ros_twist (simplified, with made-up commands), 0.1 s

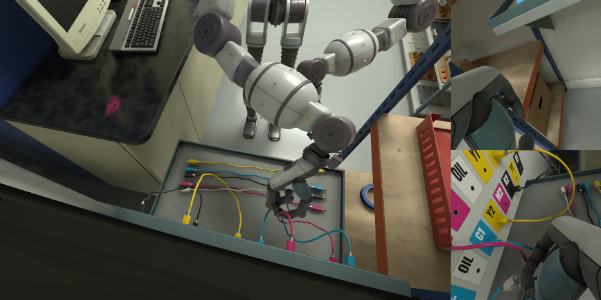R 879 74 911, 72 19 -66, -5 -94 -33, 0, tips 26 48 134, 28 64 136, 9 56 78. L 457 175 705, 1 0 -100, -88 -48 -1, 17, tips 24 -32 133, 26 -84 135, 9 -54 93. Base. Camera 1015 -30 1539, -45 -14 -88, -15 99 -7

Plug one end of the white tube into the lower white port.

right_twist: {linear: {x: 0.061, y: 0.003, z: 0.001}, angular: {x: 0.04, y: -0.04, z: -0.12}}
right_gripper: {position: 0.000}
right_thumb: {thumb_x: 0.000, thumb_y: 0.000, thumb_z: 0.000}
right_index: {index_x: 0.000, index_y: 0.000, index_z: 0.000}
right_middle: {middle_x: 0.000, middle_y: 0.000, middle_z: 0.000}
left_twist: {linear: {x: 0.000, y: 0.000, z: 0.000}, angular: {x: 0.00, y: 0.00, z: 0.00}}
left_gripper: {position: 0.017}
left_thumb: {thumb_x: 0.000, thumb_y: 0.000, thumb_z: 0.000}
left_index: {index_x: 0.000, index_y: 0.000, index_z: 0.000}
left_middle: {middle_x: 0.000, middle_y: 0.000, middle_z: 0.000}
cmd_vel: {linear: {x: 0.000, y: 0.000}, angular: {z: 0.00}}
